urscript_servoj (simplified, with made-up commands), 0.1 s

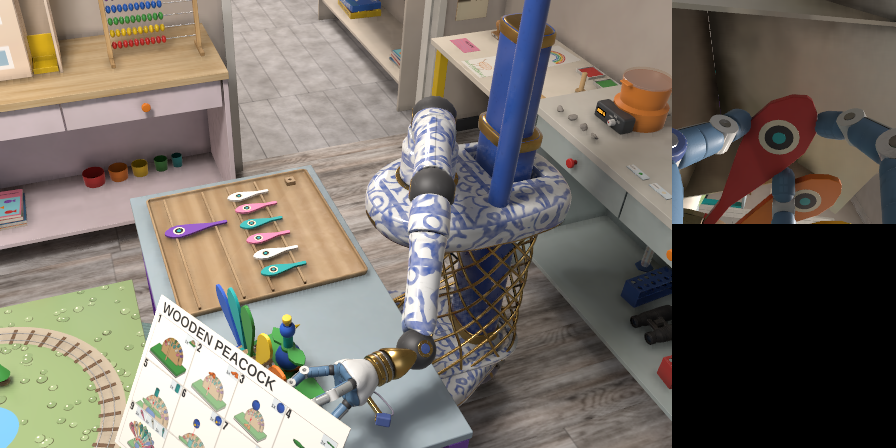R joints -62 79 -2 47 65 -57 -25, 601 598 126, 98 21 0, 8 -35 93, 49, tips 0 -34 147, 28 17 146, -27 15 146. Torso joints 481. Base. Camera 835 1339 1140, -29 -73 -62, -94 35 2
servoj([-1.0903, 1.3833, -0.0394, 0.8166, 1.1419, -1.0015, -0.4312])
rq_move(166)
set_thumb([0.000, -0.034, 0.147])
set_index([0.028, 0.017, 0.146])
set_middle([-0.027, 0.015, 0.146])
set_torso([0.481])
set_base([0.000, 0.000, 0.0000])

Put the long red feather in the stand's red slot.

servoj([-1.0870, 1.3744, -0.0441, 0.8425, 1.1317, -1.0036, -0.4101])
rq_move(194)
set_thumb([0.000, -0.026, 0.145])
set_index([0.024, 0.010, 0.145])
set_middle([-0.026, 0.011, 0.145])
set_base([0.000, 0.000, 0.0001])
